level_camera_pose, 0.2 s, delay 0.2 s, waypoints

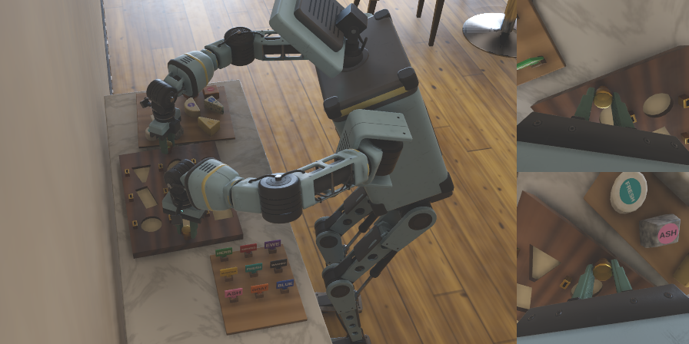R -274 1393 1620, 0 100 1, 43 -1 90, 31. L -185 1392 1257, 0 100 0, -93 0 36, 31. Base. Camera 1441, 1 68 73, 100 -1 0
R431848655500600501543499590031 L454848564500600500407500536031 B500500500

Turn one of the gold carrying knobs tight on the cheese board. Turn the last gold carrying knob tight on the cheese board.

R431848655500600500596500528000 L454848564500600500465500594000 B499499500
